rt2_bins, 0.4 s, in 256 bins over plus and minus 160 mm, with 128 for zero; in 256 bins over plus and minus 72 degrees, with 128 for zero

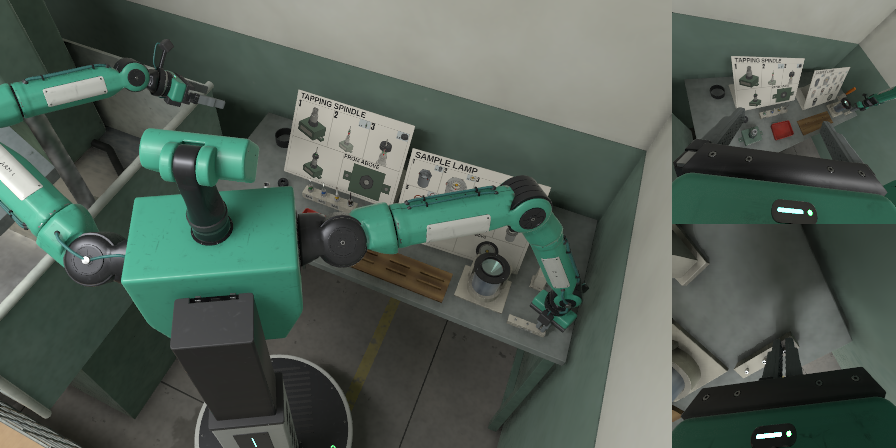R 53 -838 849, -1 1 -100, -80 -59 1, 6. L 562 43 1346, 23 -78 -58, -85 -45 27, 110. Base. Camera -562 -188 2283, 59 -5 -81, -9 -100 -1

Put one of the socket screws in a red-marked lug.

0 131 130 150 128 128 128 255 128 128 128 128 128 128 0 128 128 128
